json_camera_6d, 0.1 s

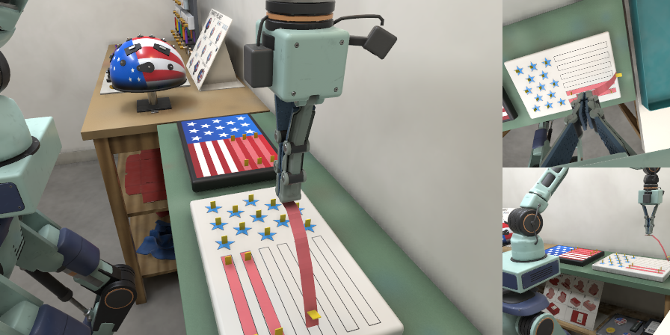R 45 21 426, 0 86 51, 28 49 -83, 0. Base. Camera 442, -1 -87 -50
{"arm": {"position": [0.045, 0.021, 0.426], "rotation": [0.961, -0.140, 0.239, 0.277, 0.486, -0.829], "gripper": 0.000}, "base": [0.000, 0.000, 0.000]}

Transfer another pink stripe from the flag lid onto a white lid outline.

{"arm": {"position": [0.053, 0.049, 0.408], "rotation": [0.961, -0.145, 0.236, 0.277, 0.479, -0.833], "gripper": 0.000}, "base": [0.000, 0.000, 0.000]}
